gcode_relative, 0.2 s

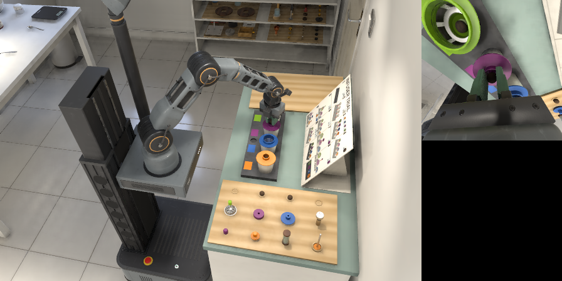R 470 306 109, 3 5 -100, 91 -42 1, 19. Base. Camera 566 -885 1268, -21 65 -73, 97 23 -8

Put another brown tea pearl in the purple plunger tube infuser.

G91 G1 X0.0 Y0.0 Z0.0 A0.0 B0.0 C0.0 S34.1
